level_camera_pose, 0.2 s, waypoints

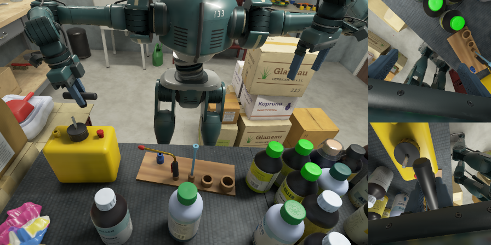R -298 413 557, 21 98 1, -2 -1 100, 22. L 378 293 586, 0 100 -1, -85 0 -53, 110. Base. Camera 731, 4 66 75, 100 -6 0
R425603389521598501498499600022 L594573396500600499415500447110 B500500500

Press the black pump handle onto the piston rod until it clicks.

R423603389521598501498499600000 L595573396
